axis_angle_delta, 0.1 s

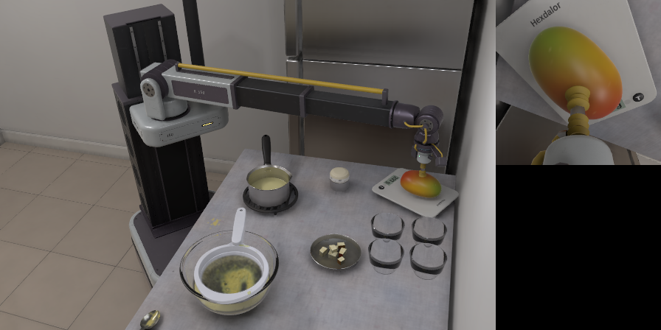R 835 553 87, 0 0 -100, 0 -100 0, 0. Camera 1809 -412 1031, -77 31 -56, 42 90 -8

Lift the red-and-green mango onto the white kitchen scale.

position: 0.0 0.0 0.0
